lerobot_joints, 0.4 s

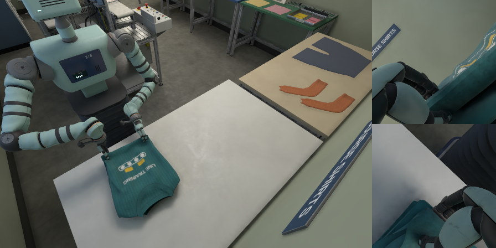R joints 56 43 -70 111 90 -104 -66, 416 -129 86, 68 -6 -73, -73 5 -68, 20, tips 11 24 103, 17 56 104, 3 56 104. L joints 9 24 -52 112 -36 -64 93, 432 76 85, 67 -6 -74, -74 6 -67, 19, tips 13 -23 104, 17 -55 105, 4 -55 105. Torso joints 314. Base. Camera 1017 -82 928, -49 38 -78, 61 79 0
{"right_j1.pos": 56.0, "right_j2.pos": 42.7, "right_j3.pos": -69.7, "right_j4.pos": 110.8, "right_j5.pos": 89.8, "right_j6.pos": -103.8, "right_j7.pos": -65.5, "right_grip.pos": 24, "right_thumb_x.pos": 11.2, "right_thumb_y.pos": 23.9, "right_thumb_z.pos": 103.0, "right_index_x.pos": 16.8, "right_index_y.pos": 56.1, "right_index_z.pos": 104.0, "right_middle_x.pos": 3.4, "right_middle_y.pos": 56.3, "right_middle_z.pos": 104.3, "left_j1.pos": 9.3, "left_j2.pos": 24.5, "left_j3.pos": -51.5, "left_j4.pos": 111.8, "left_j5.pos": -36.1, "left_j6.pos": -64.3, "left_j7.pos": 93.3, "left_grip.pos": 24, "left_thumb_x.pos": 12.7, "left_thumb_y.pos": -23.1, "left_thumb_z.pos": 104.3, "left_index_x.pos": 17.4, "left_index_y.pos": -54.8, "left_index_z.pos": 105.4, "left_middle_x.pos": 3.8, "left_middle_y.pos": -54.6, "left_middle_z.pos": 105.1, "t1.pos": 314.3, "forward.pos": 0.0, "left.pos": 0.0, "turn_left.pos": 0.0}

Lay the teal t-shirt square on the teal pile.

{"right_j1.pos": 56.5, "right_j2.pos": 42.8, "right_j3.pos": -69.4, "right_j4.pos": 110.4, "right_j5.pos": 90.6, "right_j6.pos": -103.9, "right_j7.pos": -66.0, "right_grip.pos": 40, "right_thumb_x.pos": 12.2, "right_thumb_y.pos": 16.9, "right_thumb_z.pos": 104.0, "right_index_x.pos": 17.7, "right_index_y.pos": 62.0, "right_index_z.pos": 105.5, "right_middle_x.pos": 3.3, "right_middle_y.pos": 61.3, "right_middle_z.pos": 105.4, "left_j1.pos": 9.8, "left_j2.pos": 24.4, "left_j3.pos": -51.0, "left_j4.pos": 112.1, "left_j5.pos": -34.9, "left_j6.pos": -64.5, "left_j7.pos": 92.5, "left_grip.pos": 37, "left_thumb_x.pos": 12.6, "left_thumb_y.pos": -19.2, "left_thumb_z.pos": 104.5, "left_index_x.pos": 17.4, "left_index_y.pos": -60.4, "left_index_z.pos": 105.5, "left_middle_x.pos": 3.8, "left_middle_y.pos": -59.8, "left_middle_z.pos": 105.4, "t1.pos": 314.4, "forward.pos": 0.0, "left.pos": 0.0, "turn_left.pos": 0.0}
